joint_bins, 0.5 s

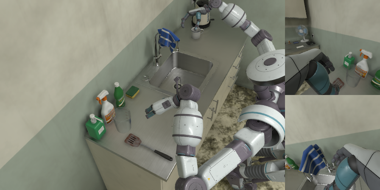R joints 101 68 -38 84 107 -73 31, 776 -448 315, 1 73 -68, 100 -2 0, 81, tips 21 7 153, 30 108 154, 6 108 154. L joints 106 71 -39 135 -123 115 -64, 610 375 303, 51 -17 -84, -41 -91 -7, 48, tips 22 -23 153, 30 -92 155, 6 -91 154. Torso joints 376. Camera 119 1133 1397, 41 -55 -73, -85 -52 -8

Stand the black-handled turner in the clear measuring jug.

129 128 127 128 128 128 128 174 128 128 128 128 128 128 128 128 128 214 138 9 119 158 129 157 93 128 126 128 128 128 127 128 128 128 128
